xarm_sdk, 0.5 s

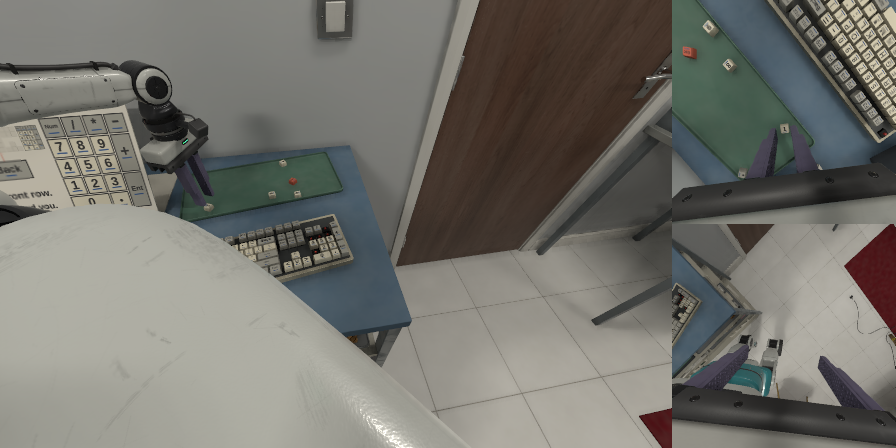R 314 -200 1265, 0 0 -100, 0 -100 0, 128. L 275 608 898, 1 -1 -100, -90 -45 0, 25. Base. Head 41 49. Camera 129 52 1336, 50 44 -75, 66 -75 0
right.set_servo_cartesian([313.8, -200.0, 1265.4, -180.0, 0.0, 0.0])
right.set_gripper_position(850)
left.set_servo_cartesian([274.8, 607.6, 898.0, -179.8, -0.4, -63.5])
left.set_gripper_position(165)
base.move(0.0, 0.0, 0.0)
head.move(41.2, 48.7)

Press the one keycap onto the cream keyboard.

right.set_servo_cartesian([313.9, -200.2, 1265.2, -180.0, 0.0, 0.0])
left.set_servo_cartesian([274.2, 609.6, 893.7, -179.9, -0.4, -65.3])
base.move(0.1, 0.0, 0.0)
